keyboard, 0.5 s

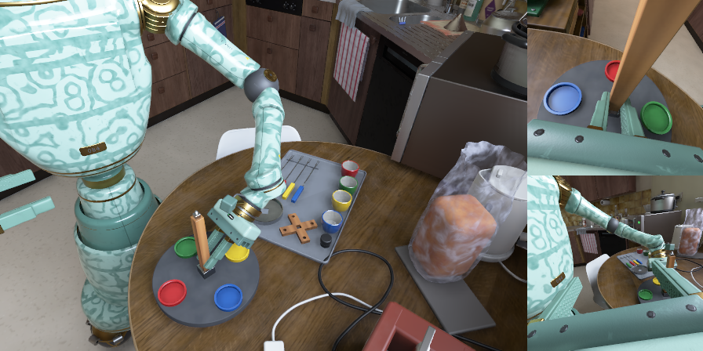R -391 386 420, 72 7 69, 69 -11 -71, 110. L -116 588 425, -60 62 -52, -65 0 76, 18. Base. Camera 648, 1 64 77, 100 -1 0

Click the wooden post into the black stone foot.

L> a1 r1 z15
